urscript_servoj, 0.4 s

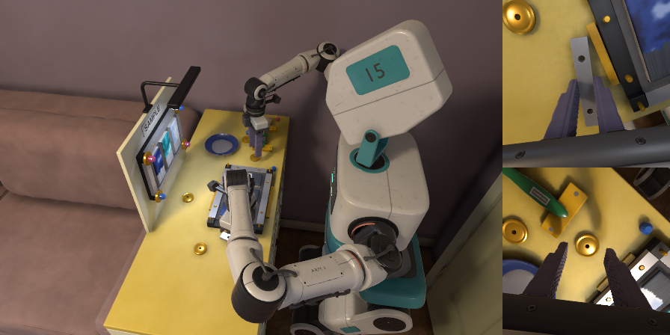R joints 133 51 -125 109 -66 82 16, 425 -260 49, 1 0 -100, -53 85 0, 53. L joints 113 38 -103 114 -72 85 -122, 393 137 20, 0 0 -100, -26 -97 0, 21. Torso joints 219. Base. Camera 241 694 884, 15 -71 -69, -98 -20 0
servoj([2.3235, 0.8847, -2.1854, 1.8980, -1.1445, 1.4362, 0.2875]) # right
rq_move(149) # right
servoj([1.9789, 0.6625, -1.7965, 1.9823, -1.2611, 1.4773, -2.1316]) # left
rq_move(214) # left
set_torso([0.219])
set_base([0.000, 0.000, 0.0000])

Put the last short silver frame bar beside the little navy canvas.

servoj([2.3245, 0.8848, -2.1848, 1.8969, -1.1433, 1.4376, 0.2865]) # right
servoj([2.0525, 0.5750, -1.7618, 1.8768, -1.1787, 1.5239, -2.0252]) # left
rq_move(255) # left
set_base([0.000, 0.000, -0.0003])
